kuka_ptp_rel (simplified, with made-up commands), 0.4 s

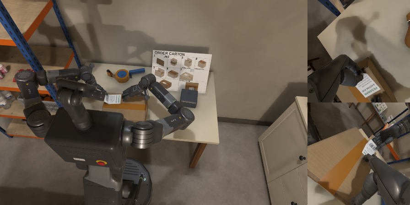R joints 48 38 -53 104 -101 77 128, 415 -107 939, 16 -7 -99, -17 98 -9, 96, tips 15 -36 106, 21 130 107, 4 130 109, -13 131 104, -31 125 83. L joints 84 44 -98 107 -91 70 -21, 417 101 958, 4 -74 -67, 10 -66 74, 0, tips 15 -40 124, 21 -51 126, 4 -51 125, -12 -50 122, -28 -49 109. Torso joints 373. Base. Camera -364 -320 2047, 57 7 -82, 12 -99 0

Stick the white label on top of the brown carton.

R: PTP_REL {A1 -0.02, A2 0.03, A3 0.00, A4 0.08, A5 -0.01, A6 -0.01, A7 0.04}
L: PTP_REL {A1 0.54, A2 0.11, A3 0.37, A4 0.42, A5 0.48, A6 0.60, A7 0.27}
